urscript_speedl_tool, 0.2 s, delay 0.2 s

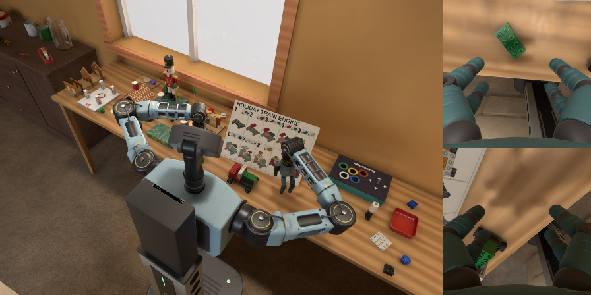R 294 1048 793, 0 100 -1, 15 -1 -99, 78, tips 19 -47 131, 19 47 131, -19 47 131, -19 -46 131. L -79 1049 991, -1 100 0, 88 1 -47, 80, tips 18 48 131, 19 -48 131, -19 -48 131, -19 48 131. Base. Camera 1163, 2 73 69, 100 -3 0

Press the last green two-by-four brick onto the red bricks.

speedl(in_tool([0.161, 0.217, 0.038, 0.03, 0.01, -0.92]), a=5) # right
rq_move(77) # right
set_thumb([0.000, 0.000, 0.000]) # right
set_index([0.000, 0.000, 0.000]) # right
set_middle([0.000, 0.000, 0.000]) # right
set_ring([0.000, 0.000, 0.000]) # right
speedl(in_tool([0.014, -0.027, 0.039, 0.00, 0.01, 1.23]), a=5) # left
rq_move(73) # left
set_thumb([0.000, 0.000, 0.000]) # left
set_index([0.000, 0.000, 0.000]) # left
set_middle([0.000, 0.000, 0.000]) # left
set_ring([0.000, 0.000, 0.000]) # left
set_base([0.000, 0.000, 0.00])
